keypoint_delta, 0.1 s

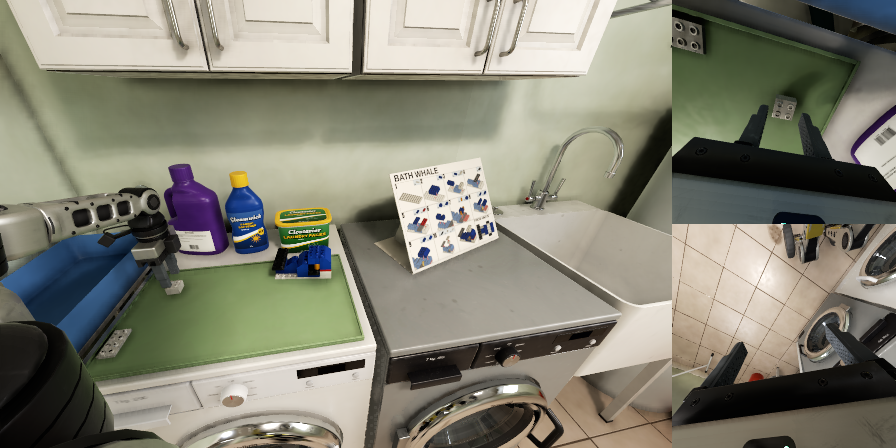R 377 240 -70, 0 100 0, -81 0 59, 110. L -430 422 492, 0 100 -1, -19 1 98, 44. Base. Head 36 29. Camera 1328, 0 48 88, 100 0 0

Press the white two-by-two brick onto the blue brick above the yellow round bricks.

L501513500 B500500500 E500500
